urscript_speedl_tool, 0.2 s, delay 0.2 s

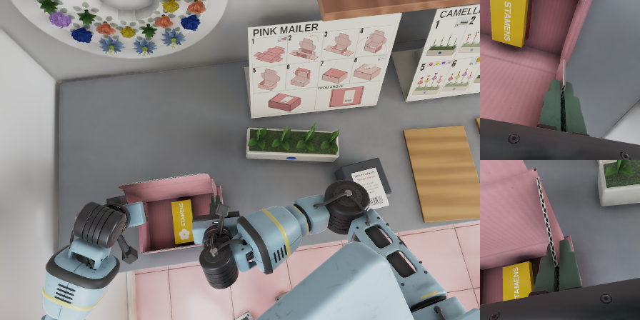R -59 854 130, -9 67 74, 99 1 12, 2. L -266 829 100, -4 97 23, -98 1 -20, 2. Base. Camera 1015, 0 96 27, 100 0 0

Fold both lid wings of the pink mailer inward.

speedl(in_tool([-0.061, -0.001, -0.010, 0.06, 0.60, 0.04]), a=5) # right
rq_move(255) # right
speedl(in_tool([0.068, 0.005, 0.020, 0.04, -0.58, -0.04]), a=5) # left
rq_move(255) # left
set_base([0.000, 0.000, 0.00])
